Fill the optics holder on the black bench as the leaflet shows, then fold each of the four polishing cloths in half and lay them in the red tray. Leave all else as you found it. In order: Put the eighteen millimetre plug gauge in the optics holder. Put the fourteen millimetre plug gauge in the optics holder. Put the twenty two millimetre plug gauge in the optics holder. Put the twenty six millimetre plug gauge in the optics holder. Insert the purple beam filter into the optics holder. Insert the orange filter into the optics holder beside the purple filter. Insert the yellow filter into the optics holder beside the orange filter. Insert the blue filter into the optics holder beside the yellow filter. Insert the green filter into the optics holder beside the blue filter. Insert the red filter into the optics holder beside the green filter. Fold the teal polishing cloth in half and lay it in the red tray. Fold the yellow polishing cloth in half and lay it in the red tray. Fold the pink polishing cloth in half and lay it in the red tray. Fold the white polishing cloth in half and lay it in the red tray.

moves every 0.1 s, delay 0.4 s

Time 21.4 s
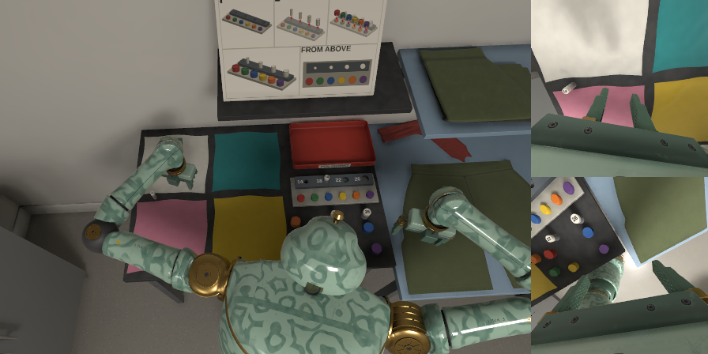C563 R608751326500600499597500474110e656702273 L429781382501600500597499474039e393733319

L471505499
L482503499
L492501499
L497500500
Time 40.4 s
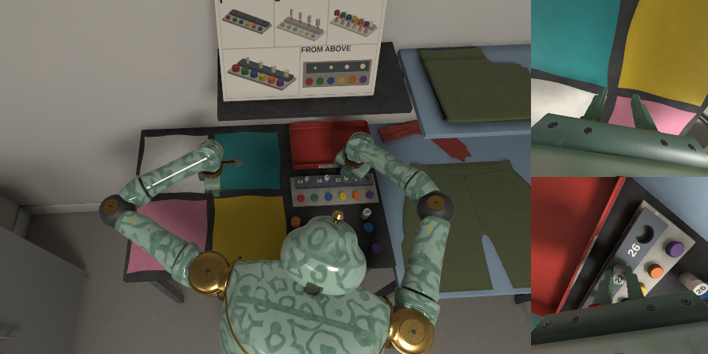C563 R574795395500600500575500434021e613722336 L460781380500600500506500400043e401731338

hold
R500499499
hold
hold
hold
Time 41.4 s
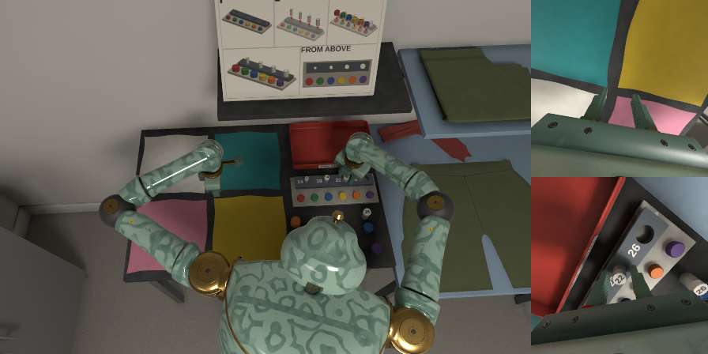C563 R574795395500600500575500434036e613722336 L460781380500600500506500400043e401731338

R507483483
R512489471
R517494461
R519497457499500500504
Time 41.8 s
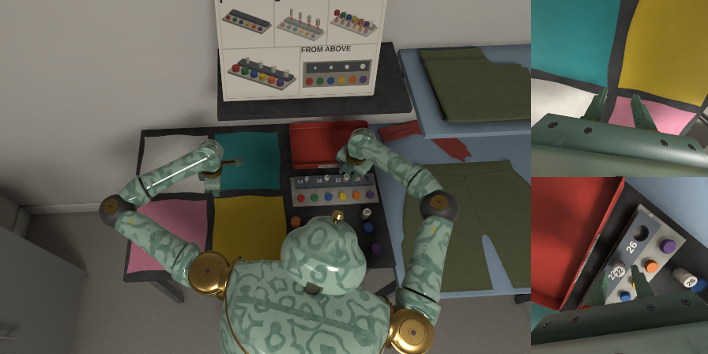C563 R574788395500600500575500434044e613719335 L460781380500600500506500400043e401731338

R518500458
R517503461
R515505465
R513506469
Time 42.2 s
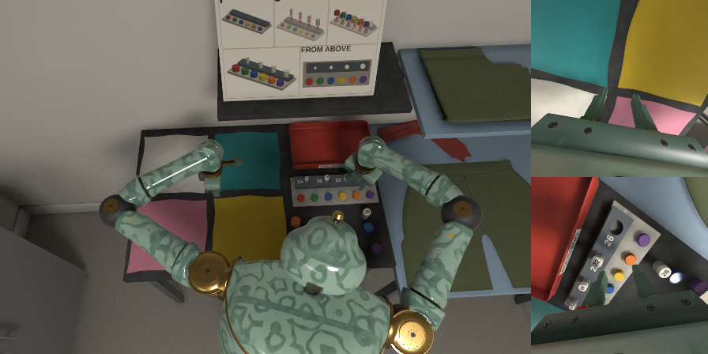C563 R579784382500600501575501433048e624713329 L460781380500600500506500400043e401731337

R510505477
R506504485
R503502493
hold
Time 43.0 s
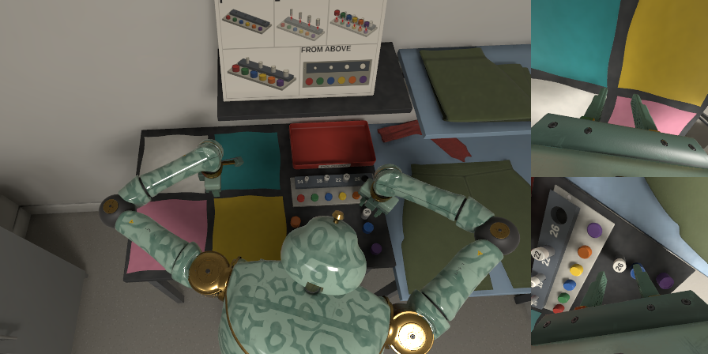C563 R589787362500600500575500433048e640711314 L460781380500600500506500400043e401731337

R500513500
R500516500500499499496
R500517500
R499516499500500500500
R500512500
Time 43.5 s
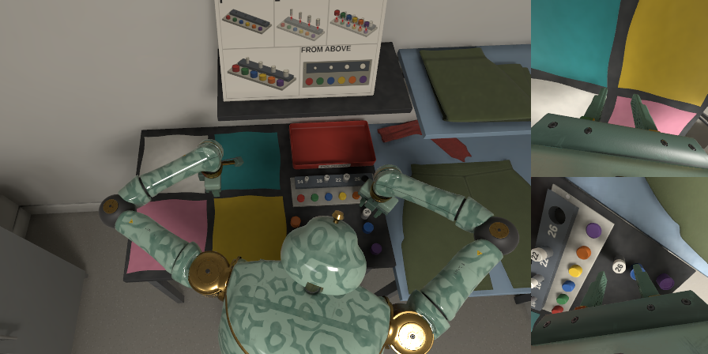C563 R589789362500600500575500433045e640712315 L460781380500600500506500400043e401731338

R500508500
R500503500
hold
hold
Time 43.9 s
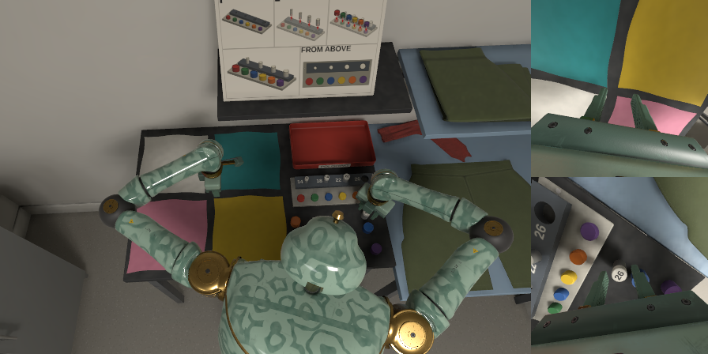C563 R589795362501600499575499434041e640716317 L460781380500600500506500400043e401731338

R500500499500500500460
hold
hold
hold
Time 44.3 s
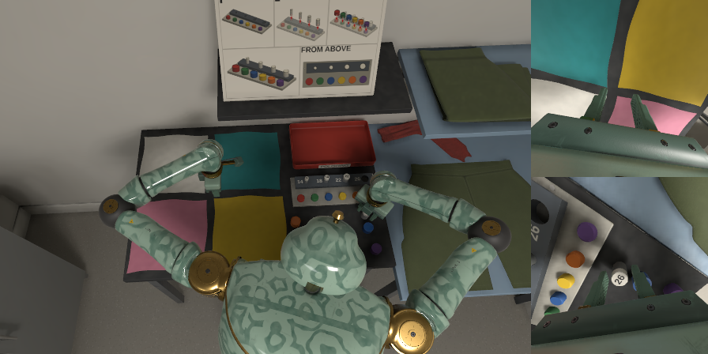C563 R588798362500600500575499434041e640718317 L460781380500600500506500400043e401731338

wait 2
R500490500
R500481502
R501475508501500500500 L500499499
R502476514
R503482529
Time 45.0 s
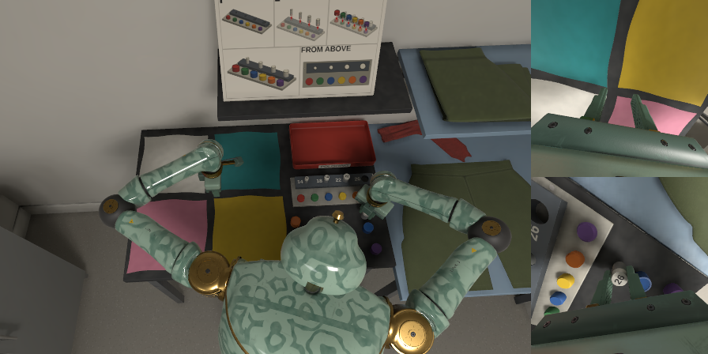C563 R588798362500600500575499434025e640718317 L460781380500600500506500400043e401731338

R503490542
R503496547
R504499545
R505502541
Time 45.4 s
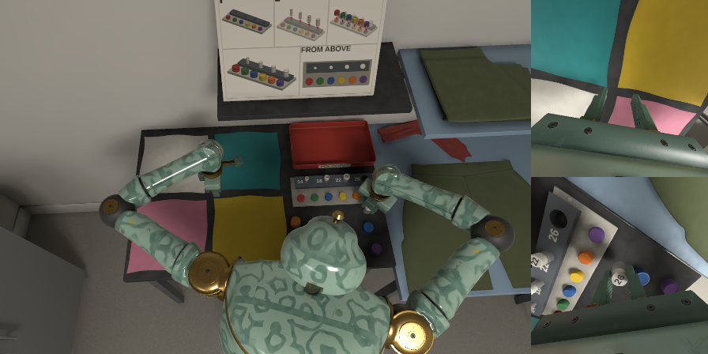C563 R589789365500600500575500434025e639713316 L460781380500600500506500400043e401731338

R504503537
R502504527
R501503516
R501501507
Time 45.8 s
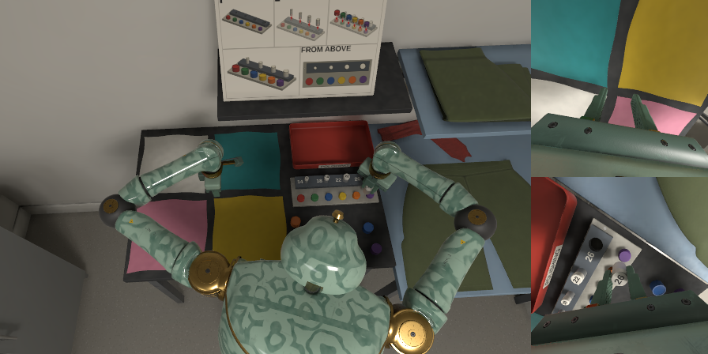C563 R590787381500600499575499434025e631716325 L460781380500600500506500400043e401731338

hold
R500499500
hold
R500499500
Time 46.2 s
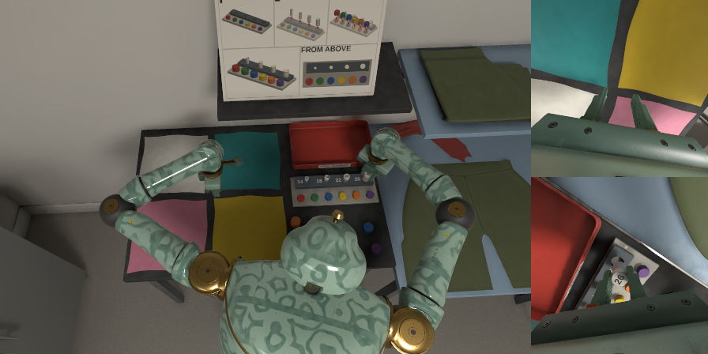C563 R591789395500600500575500434025e623720331 L460781380500600500506500400043e401731338

R500501500
R500502501
R500503501
R500503500
R500503499
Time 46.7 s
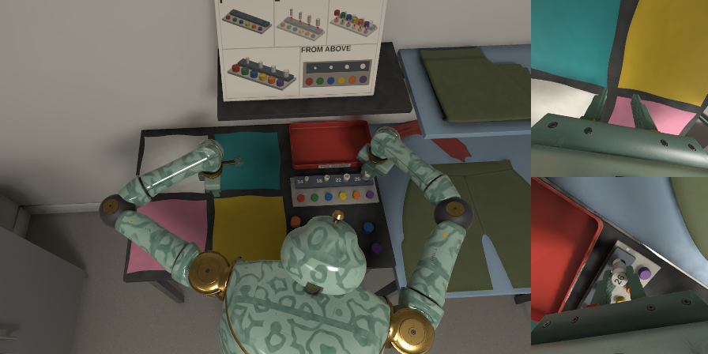C563 R592789396500600500575500434025e623721331 L460781380500600500506500400043e401731338

R500503499
R500503499
R500504499
R500504499
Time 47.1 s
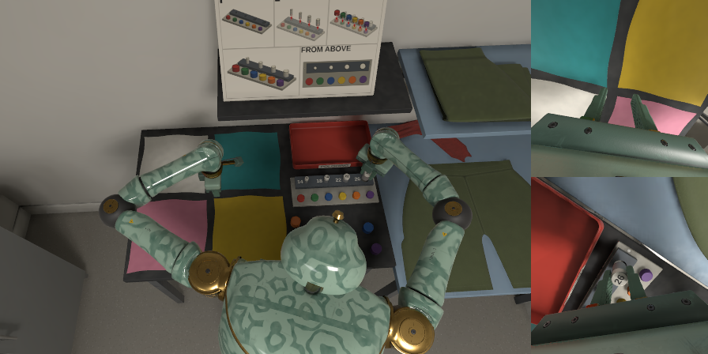C563 R592791397500600500575500434025e622722332 L460781380500600500506500400043e401731338

R500504500
R500503500
R500503500
R500503500
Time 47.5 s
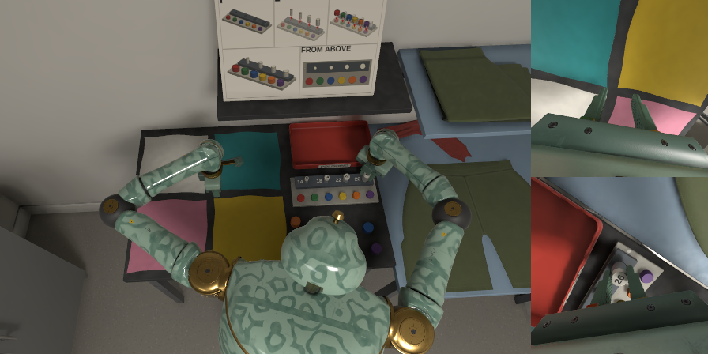C563 R592793396500600500575500434025e622723332 L460781380500600500506500400043e401731338

R500503500
hold
hold
R500500499501500500514
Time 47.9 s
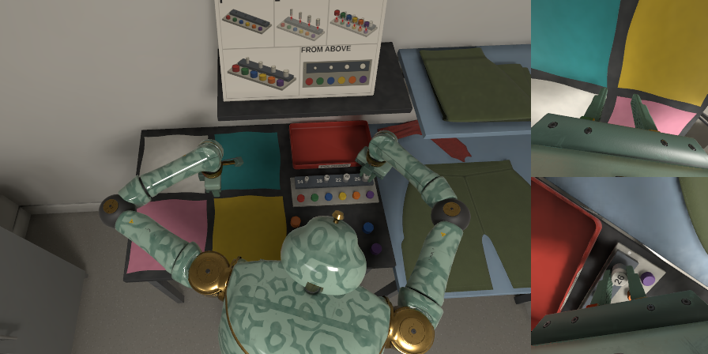C563 R592795396500600500575500434025e622724332 L460781380500600500506500400043e401731338

hold
R500499500
hold
hold
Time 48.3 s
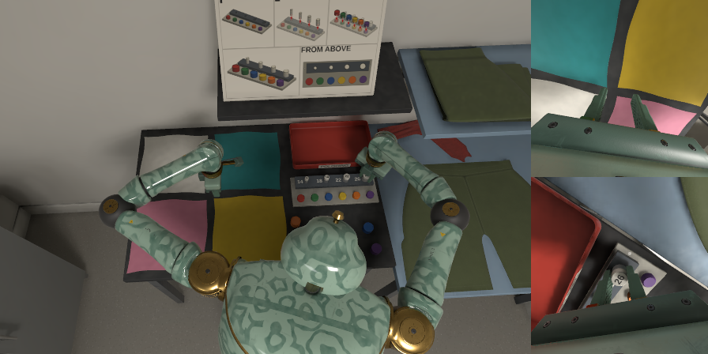C563 R592796396500600500575500434025e622724332 L460781380500600500506500400043e401731338

hold
hold
hold
R500491499
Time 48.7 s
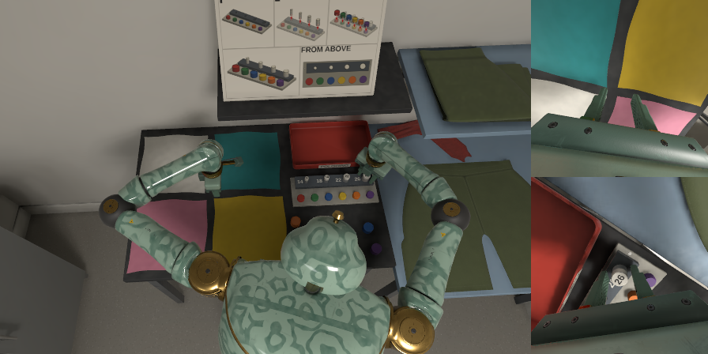C563 R592796396500600501575500434039e622724332 L460781380500600500506500400043e401731338

R500483499499501501500
R500479498
R500482494499500500505
R500489484e510487491
R500494472500500500506e519486485
R501497460e527487478
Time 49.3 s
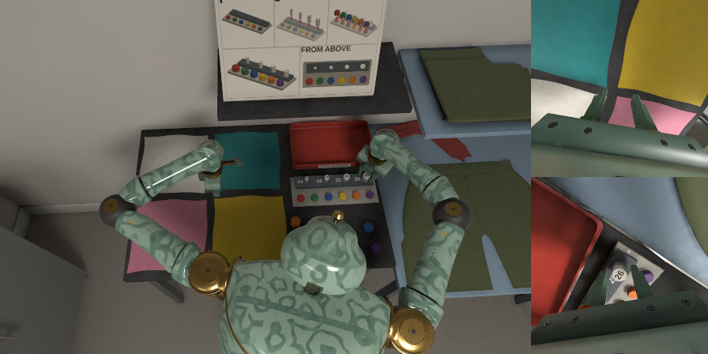C563 R592791396499600500574500433039e623723332 L460781380500600500506500400043e401731338

R502499452500500500504e530487473
R502499448
R501500446
R501500449
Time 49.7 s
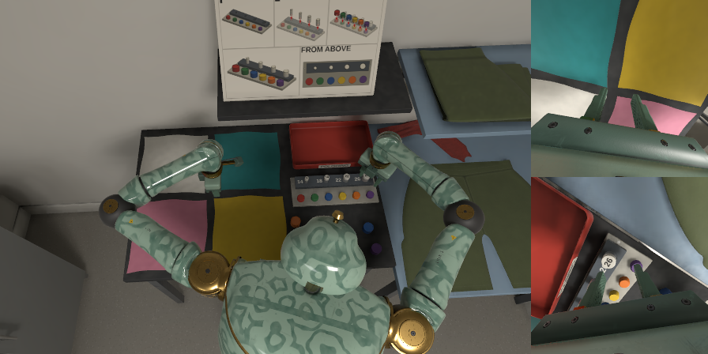C563 R592787388500600500574500433050e627717328 L460781380500600500506500400043e401731338

R502501451
R502503449
R501505447
R501507449
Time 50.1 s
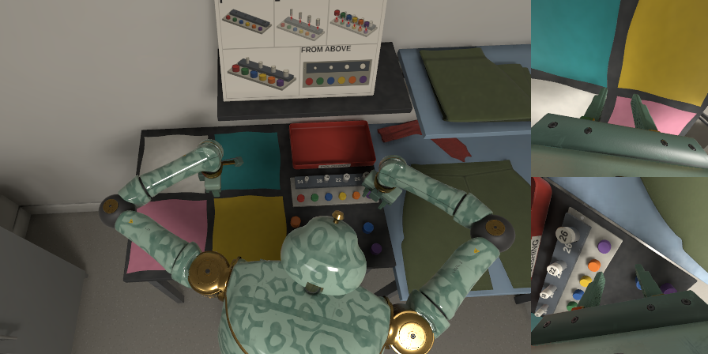C563 R593787367500600501575500433054e639713316 L460781380500600500506500400043e401731337

R501509452
R501512461
R501514472
R501519484
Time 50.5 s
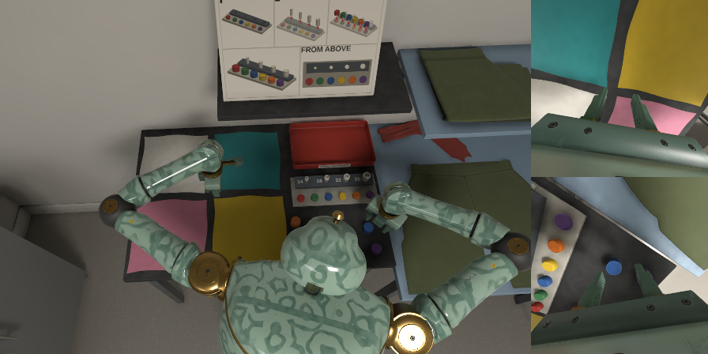C563 R593788346500600500575500433054e648711305 L460781380500600500506500400043e401731337

R500523494499500500497
R500521499
R500516500
R500508499
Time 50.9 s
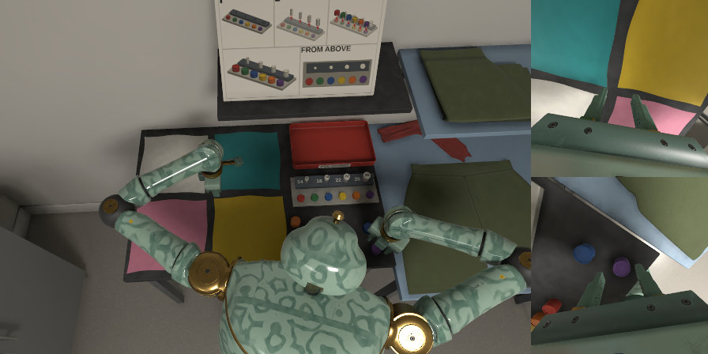C563 R594794332500600500574500433054e653714297 L460781380500600500506500400043e401731337

hold
hold
hold
hold
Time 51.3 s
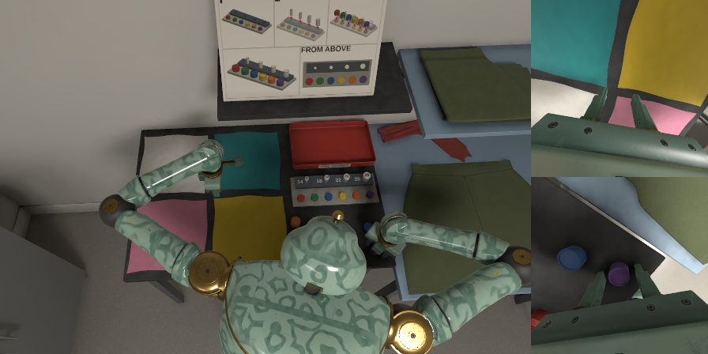C563 R594802331500600499575499433051e653719299 L460781380500600500506500400043e401731337

hold
R500500500500500500460
R500500500500500500460
R500500500500500500460
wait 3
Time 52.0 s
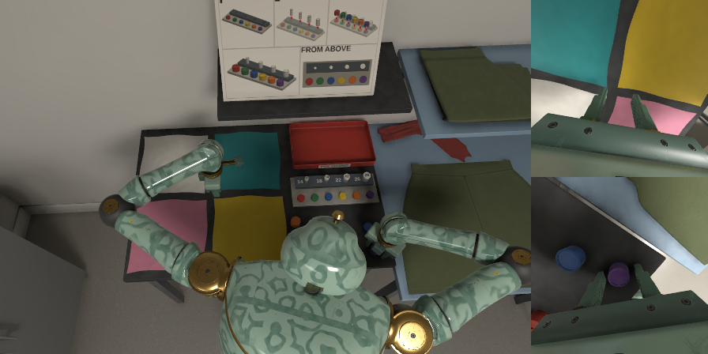C563 R594802331500600499575500433040e653720299 L460781380500600500506500400043e401731337

R500500499500500500533
hold
hold
R500499500
hold
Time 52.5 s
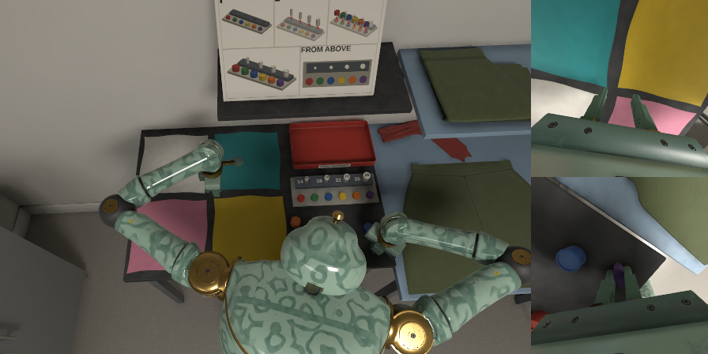C563 R594802331500600499575500433017e653720299 L460781380500600500506500400043e401731337

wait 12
R500500499501500500497
hold
R500499499500500500497
R500499500
R500499500500500500497
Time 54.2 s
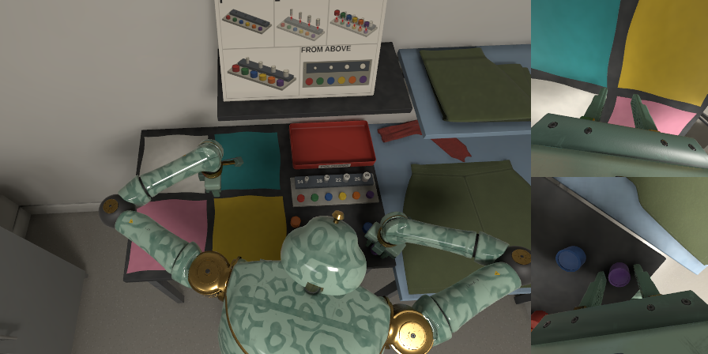C563 R594802331500600499575500433050e653720299 L460781380500600500506500400043e401731337

hold
R500500500500500500497
hold
R500500500500500500497
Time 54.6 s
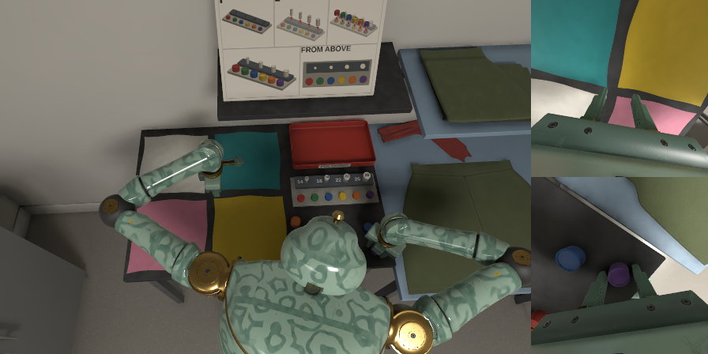C563 R594802331500600500575500433044e653720298 L460781380500600500506500400043e401731337

R500499499
R500499499500500500497
hold
hold
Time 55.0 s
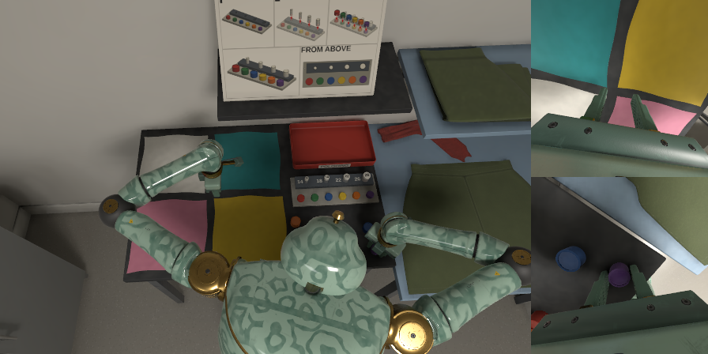C563 R594802331500600499575500433038e653720299 L460781380500600500506500400043e401731337

R500493500500500500497
R500485502
R500481505501500500500
R500480509
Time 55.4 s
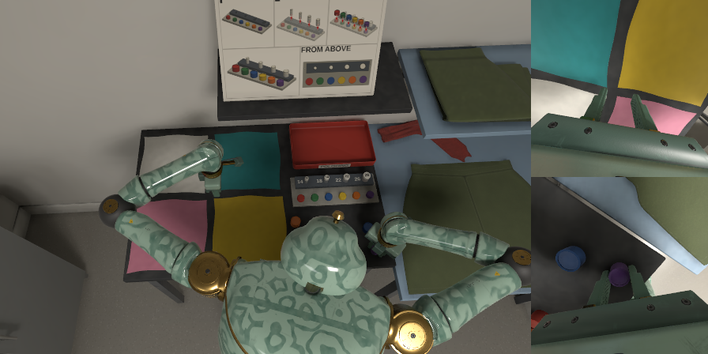C563 R594802331500600499575500433032e653720298 L460781380500600500506500400043e401731337

R500484517
R500488527
R500493535
R500495540
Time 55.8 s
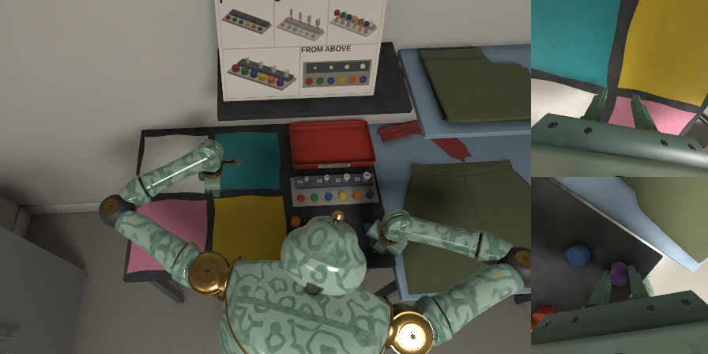C563 R594797332500600500575500433030e653717297 L460781380500600500506500400043e401731337

R501496541
R501497540
R501499538
R501501536
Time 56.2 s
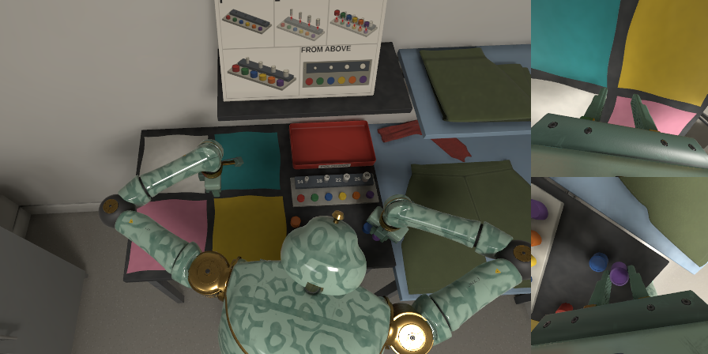C563 R594792343500600500574500433030e650714302 L460781380500600500506500400043e401731337

R501503535
R500504535
R500504533
R501505528
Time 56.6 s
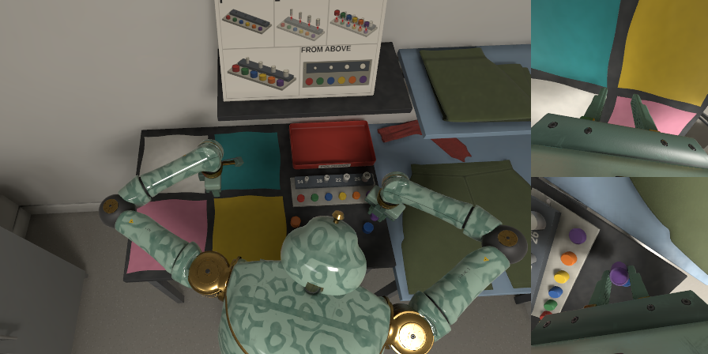C563 R594791360500600499575500433030e644714311 L460781380500600500506500400043e401731337

R501504521
R500503514
R500502506
hold
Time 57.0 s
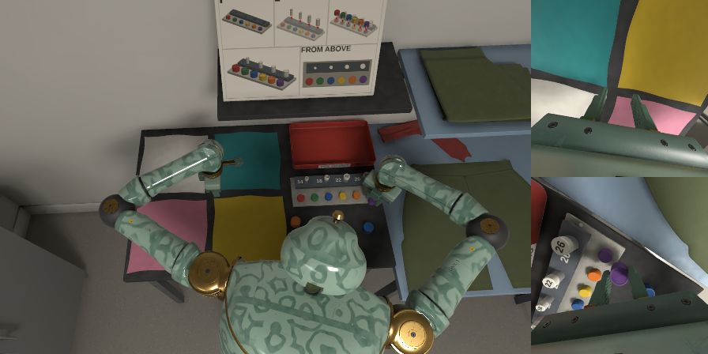C563 R594792373500600499575500433030e638717319 L460781380500600500506500400043e401731337

hold
hold
R501500500
R501501500
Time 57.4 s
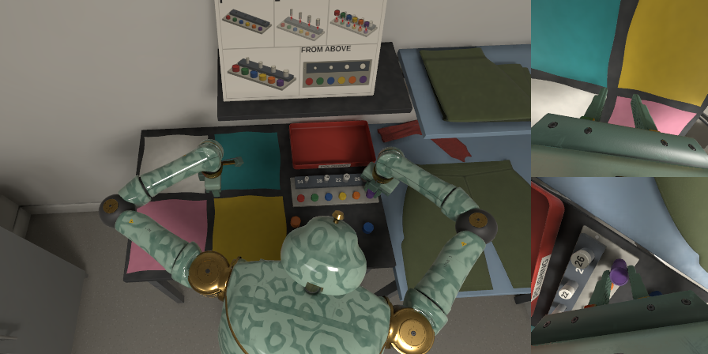C563 R594794381500600500575500433030e634719323 L460781380500600500506500400043e401731337

R501502500
R500503500
R500503500
R500503499
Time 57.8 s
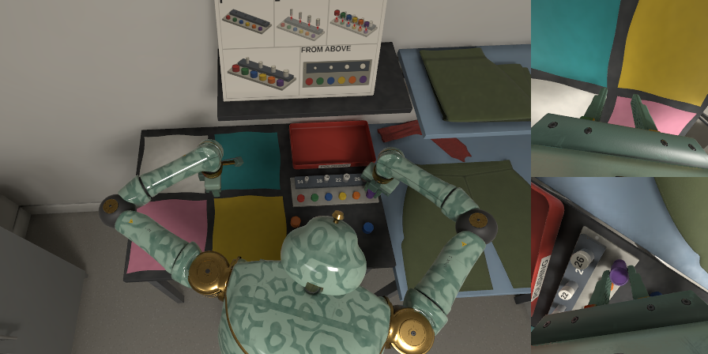C563 R595794381500600500575500433030e634719323 L460781380500600500506500400043e401731337

R500503499
R500504499
R500504500
R500505500
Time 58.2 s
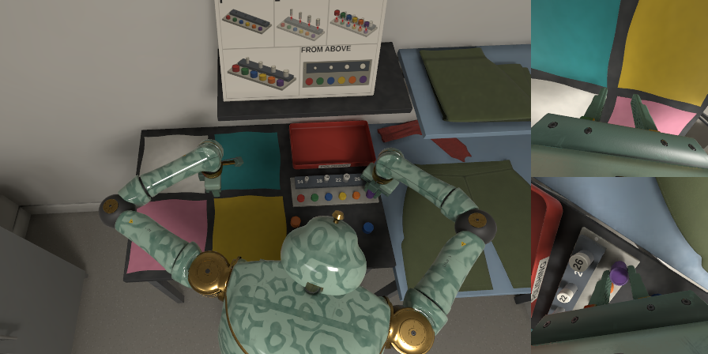C563 R595796381500600500574500433030e634720323 L460781380500600500506500400043e401731337

R500506500
R500506499
R500504499500500500490
R500503499500500500490
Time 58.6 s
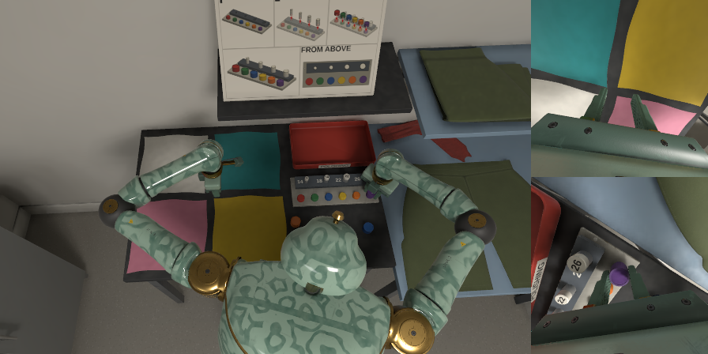C563 R595797381500600500574500433031e634721323 L460781380500600500506500400043e401731337

R500502499500500500490
hold
hold
hold
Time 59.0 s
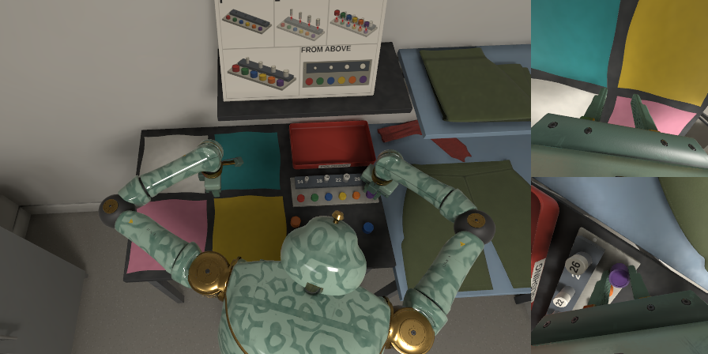C563 R595798381500600500575500433031e634721323 L460781380500600500506500400043e401731337

hold
R500501500500501500511
R500500500
hold
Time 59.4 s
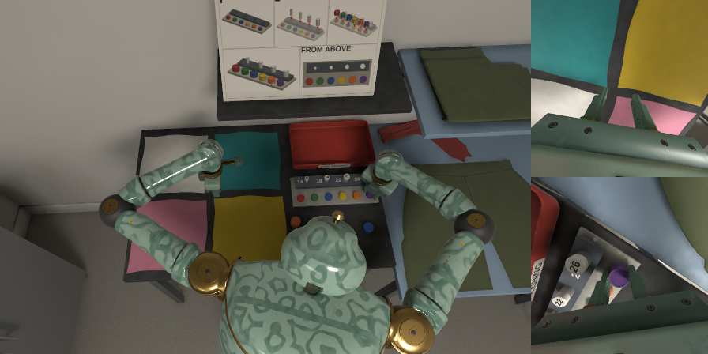C563 R595798381500600500575500434031e634721323 L460781380500600500506500400043e401731337

hold
R500499499
hold
hold
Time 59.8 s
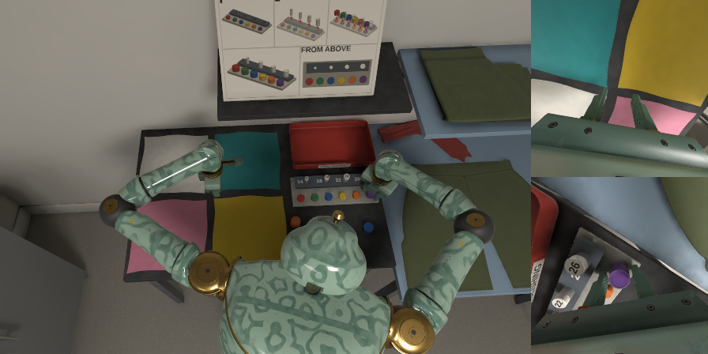C563 R595798381500600500575500434042e634722323 L460781380500600500506500400043e401731338

R500496499
R500493499
R500489499
R500487499
R500489500
R500492500
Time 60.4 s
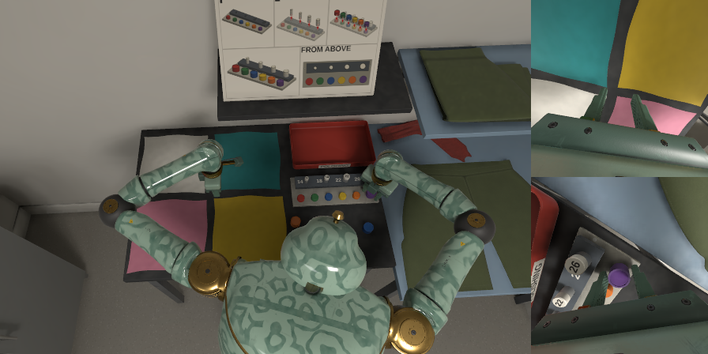C563 R595798381500600500575500433042e634721323 L460781380500600500506500400043e401731337

R499496500499500500500
hold
hold
hold
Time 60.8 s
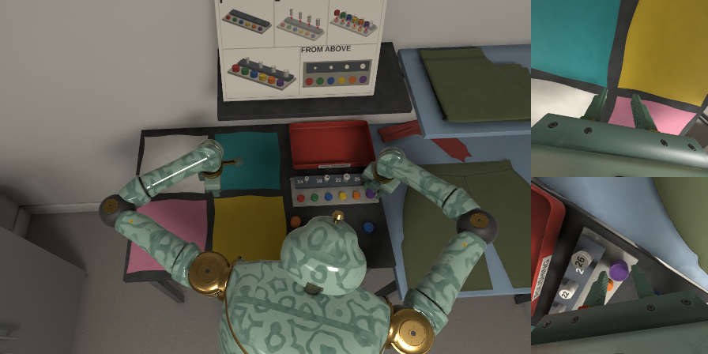C563 R595793381500600500575500433042e635719322 L460781380500600500506500400043e401731337

R501500499500500500497
R502499499
R501499499500500500497
hold
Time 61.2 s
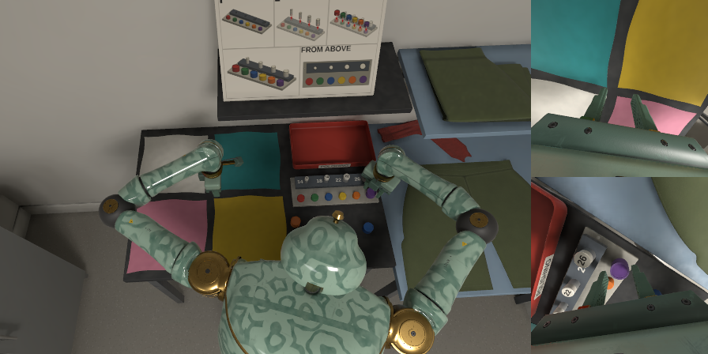C563 R595792381500600500575500433042e634718323 L460781380500600500506500400043e401731337

R500500499500500500497
hold
R500500500500500500497
hold
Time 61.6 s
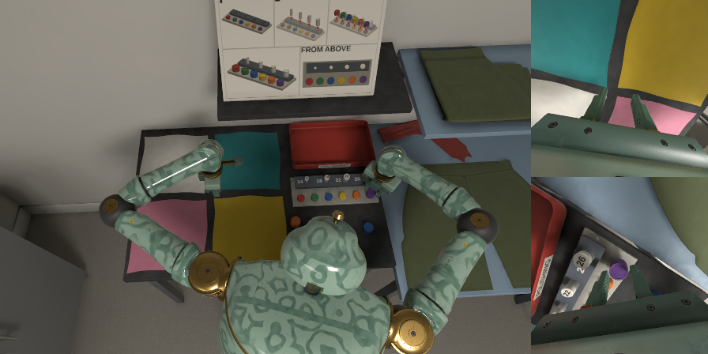C563 R595792381500600499575500433037e634718322 L460781380500600500506500400043e401731337

R500499500501500500497
R500499499
R500499499500500500497
hold
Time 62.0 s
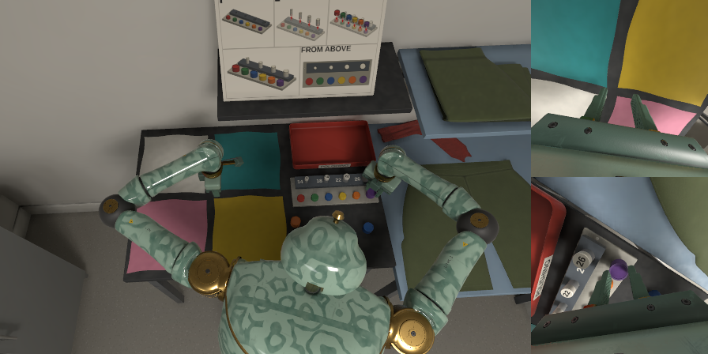C563 R595792381500600499575500433031e634718322 L460781380500600500506500400043e401731337

R500500500500500500497
hold
R500500499500500500497
R500501499
